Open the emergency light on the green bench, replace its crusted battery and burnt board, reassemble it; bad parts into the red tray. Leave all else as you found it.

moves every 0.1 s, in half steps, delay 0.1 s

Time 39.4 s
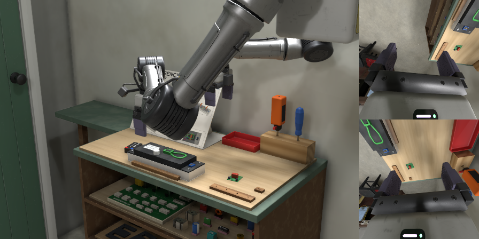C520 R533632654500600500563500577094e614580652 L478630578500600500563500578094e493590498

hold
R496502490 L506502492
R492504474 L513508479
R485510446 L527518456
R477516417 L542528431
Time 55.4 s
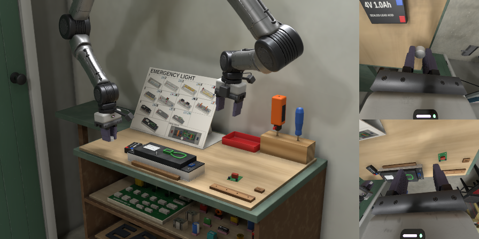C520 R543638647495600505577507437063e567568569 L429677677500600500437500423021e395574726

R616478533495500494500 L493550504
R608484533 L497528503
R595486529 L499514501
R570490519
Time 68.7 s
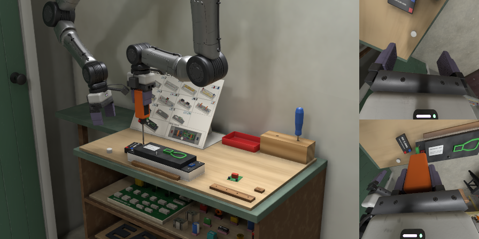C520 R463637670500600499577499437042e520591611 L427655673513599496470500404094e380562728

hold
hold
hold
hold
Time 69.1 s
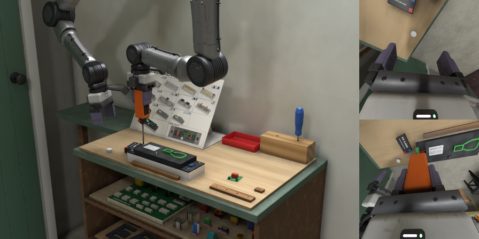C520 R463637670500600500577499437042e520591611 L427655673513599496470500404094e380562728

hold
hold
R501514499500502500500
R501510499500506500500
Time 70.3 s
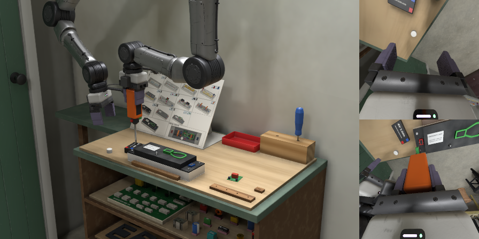C520 R456634660500600500577500436042e517591606 L427654673513599496470500404094e380562728

R491502487
R496500496
hold
hold
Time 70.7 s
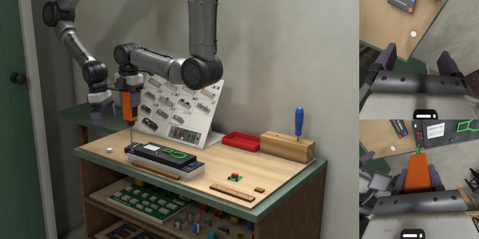C520 R454635657500600500578500437042e515592604 L427654673513599496470500404094e379562728

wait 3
R500502500
R500504500
R500508500
R500510500
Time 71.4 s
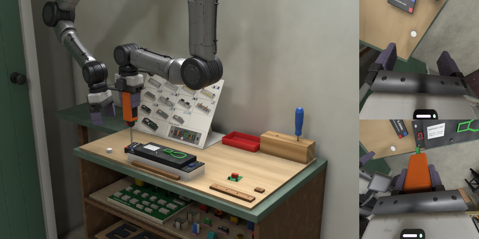C520 R454635657500600500578500437042e515592604 L427655673513599496470500404094e379562728

R500512500
R500512500
R500510500
R500510500
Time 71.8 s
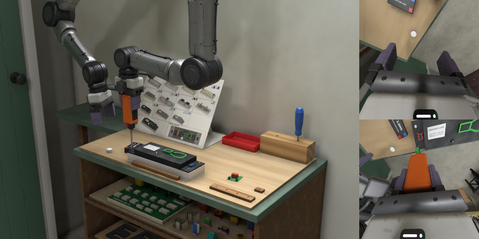C520 R454638658500600500578500437042e515592604 L427654673513599496470500404094e380562728

hold
hold
hold
hold
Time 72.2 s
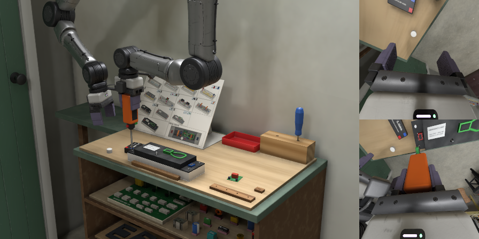C520 R453638658500600500577500437042e515592604 L427655673513599496470500404094e380562728

hold
hold
hold
hold
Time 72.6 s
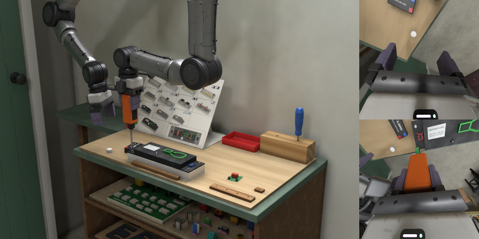C520 R453637658500600500577499437042e515592604 L427655673513599496470500404094e380562728

hold
hold
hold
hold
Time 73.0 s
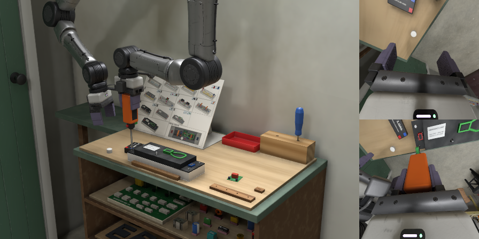C520 R453637658500600500577499437042e515592604 L427655673513599496470500404094e380562728

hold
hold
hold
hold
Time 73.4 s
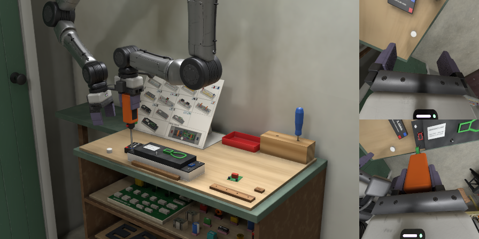C520 R453637658500600500577499437042e515592604 L427655673513599496470500404094e380562728

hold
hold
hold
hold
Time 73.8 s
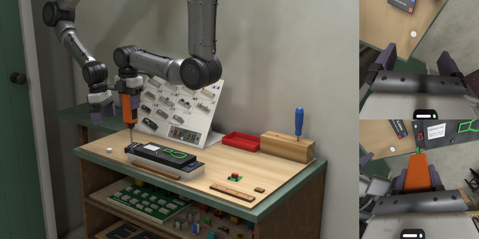C520 R453637658501600500577499437042e515592604 L427655673513599496470500404094e380562728

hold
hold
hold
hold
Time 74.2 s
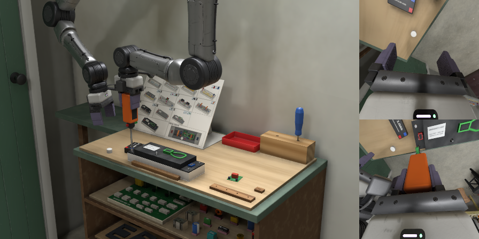C520 R453637658500600500577500437042e515592604 L427655673513599496470500404094e380562728

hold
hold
R501514499500502500500
R501510499500506500500
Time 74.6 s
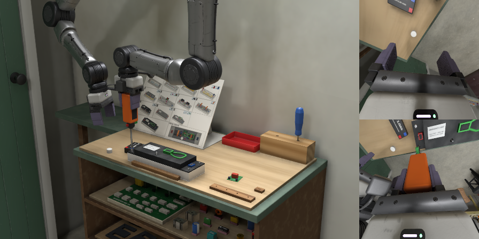C520 R453637658500600500577500437042e515592604 L427655673513599496470500404094e380562728

R503504497501508501500
R503492497501506501500
R507468496500504500500 L503500497
R513446491e511498495 L509500495500502500500
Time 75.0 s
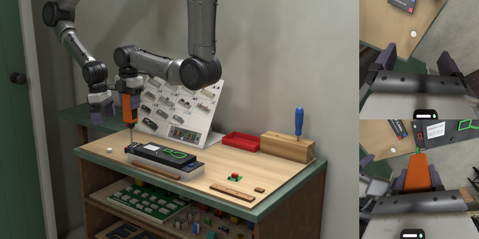C520 R454636657500600500575500433042e514592602 L427655673513599496470500404094e380562728

R532444473e533498480 L527502485500506503500
R554454455e552496462 L547502477501510504500
R578474435500498500500e574490439 L569502465503514503500
R592490422e590480421 L578500460504516504500
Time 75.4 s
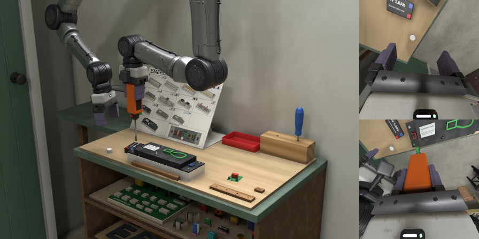C520 R460626652500600500574500433042e520592599 L432655671512599496467500406094e383566727

R599498415500496500500e598470411 L585500456503518506500
R600500417e598458411 L586500457503518506500
R600500417499496499500e596446410 L585502459503518506500
R599502415e592434411 L583500457503518506500
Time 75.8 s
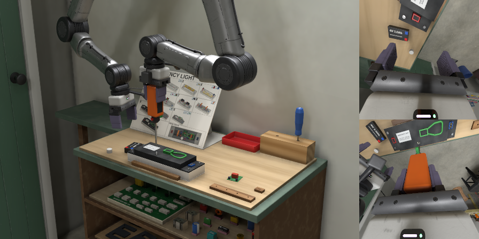C520 R480625636499600501576501435042e540586581 L449655663508600497455501411094e395577720

R593506421e583430416 L583500457503518506500
R581512432500498500500e570430426 L582500459503518506500
R558528451e545448449 L578500460503516506500
R536542469 L572500466503514506500
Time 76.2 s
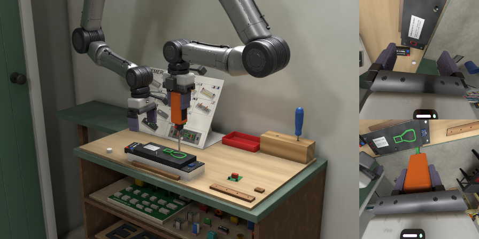C520 R501627619500600500577500436042e560569561 L469655653503600499442500418094e416587710

R519542485 L552500473504510504500
R510530493 L534500484503508503500
R503516497 L514502492
hold
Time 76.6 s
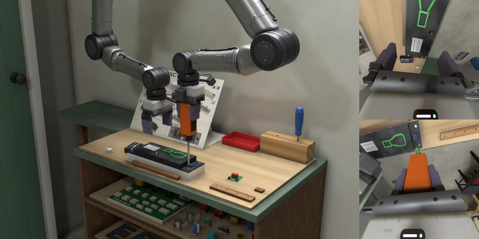C520 R505635615500600500577500436042e561567560 L479655648500600500437500423094e425590705

hold
L500500500
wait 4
R500500500
R500504500
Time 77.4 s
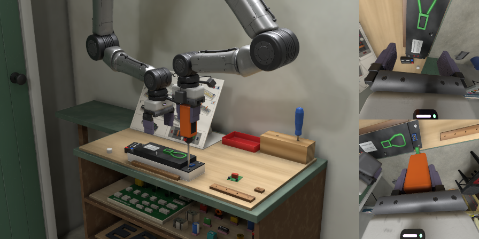C520 R505635615500600500577500436042e561567560 L479655648500600500437500423094e425590705

R500506500
R500508500
R500510500
R499512501
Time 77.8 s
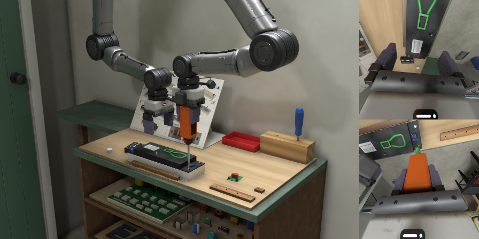C520 R505636615500600500577500436042e561568560 L479655648500600500437500423094e425590705

R500510500
R500510500
hold
R500510500500498500500
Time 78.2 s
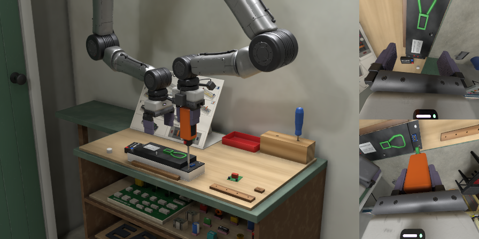C520 R505638616500600500577500436042e560568560 L479655648500600500437500423094e425590705

hold
hold
hold
hold
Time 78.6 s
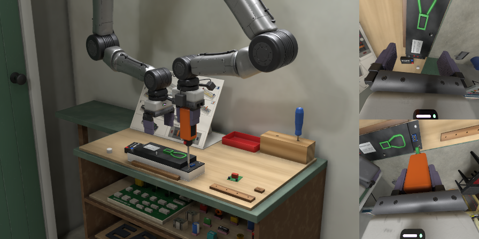C520 R505638616500600500577500437042e560568560 L479655648500600500437500423094e425590705

hold
hold
hold
hold
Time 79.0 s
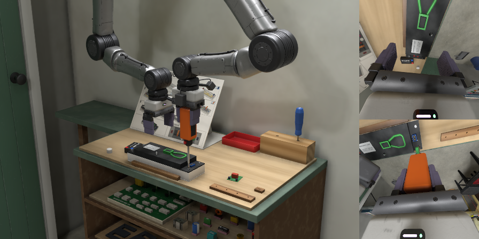C520 R505637616500600500577500437042e560568560 L479655648500600500437500423094e425590705

hold
hold
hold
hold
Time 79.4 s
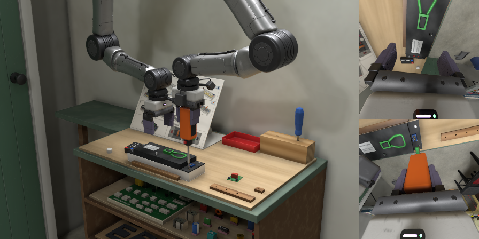C520 R505637616500600500577500437042e560568560 L479655648500600500437500423094e425590705

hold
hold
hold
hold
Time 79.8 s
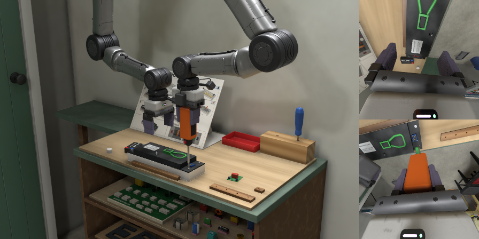C520 R505637616500600500577500437042e560568560 L479655648500600500437500423094e425590705

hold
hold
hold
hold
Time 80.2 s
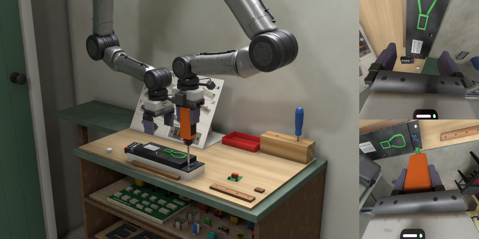C520 R505637616500600500577500437042e560568560 L479655648500600500437500423094e425590705

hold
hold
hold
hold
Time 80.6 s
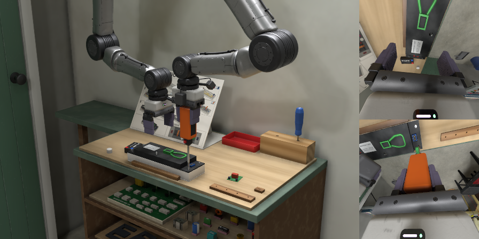C520 R505637616500600500577500437042e560568560 L479655648500600500437500423094e425590705

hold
R500514497500502500500
R500512497500504500500
R500504500500506500500
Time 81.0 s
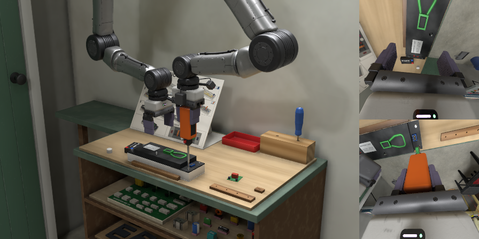C520 R505637616500600500577500436042e560568560 L479655648500600500437500423094e425590705

R501498501500508500500
R510488510
R521478522500500500500
R538482544500494500500e527496529
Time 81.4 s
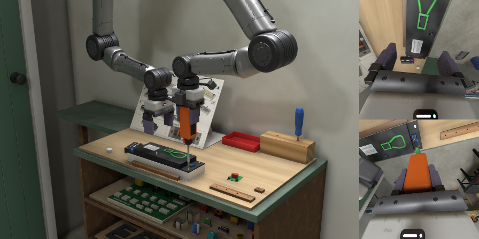C520 R505636616500600500574500433042e560568560 L479655648500600500437500423094e425590705

R546492555500492500500e533498541
R541500549
R526504531500496500500 L500500500
R509504513
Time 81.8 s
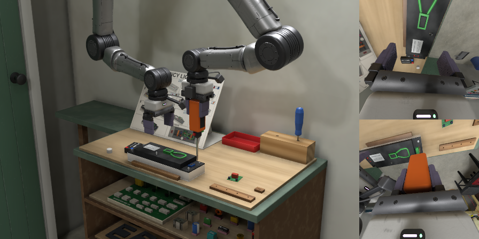C520 R514634626500600500577500436042e565568566 L479655648500600500437500423094e425590705

hold
hold
R501500499
hold
hold
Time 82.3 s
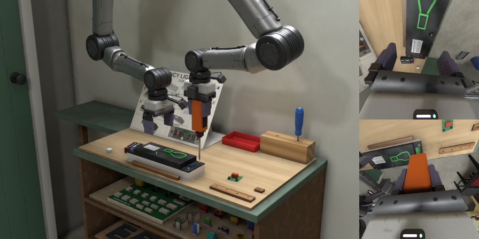C520 R515635628500600500578500437042e566568568 L479655648500600500437500423094e425590705

R500498500
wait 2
R500500500
R500504500
R500508500
R500510500
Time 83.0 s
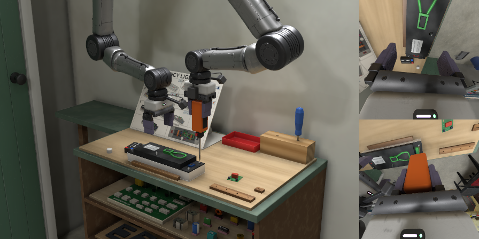C520 R515636628500600500578500437042e566568568 L479655648500600500437500423094e425590705

R500512500
R499512501
R500510500
R500510500
